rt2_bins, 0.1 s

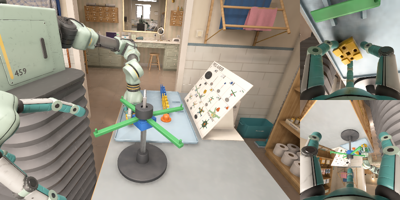R 349 -233 268, 18 55 -82, -70 65 29, 142, tips 0 -82 147, 71 41 146, -71 41 146. L 319 289 28, 0 0 -100, 85 53 0, 63, tips 0 38 146, 35 -20 147, -35 -20 146. Base. Camera 552 -399 471, -19 88 -43, 97 24 5

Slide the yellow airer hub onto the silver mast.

0 128 128 128 128 128 128 0 128 128 128 128 128 128 128 128 128 128 128 128 128 128 128 145 128 127 128 128 128 128 128 128 128 128 128 128
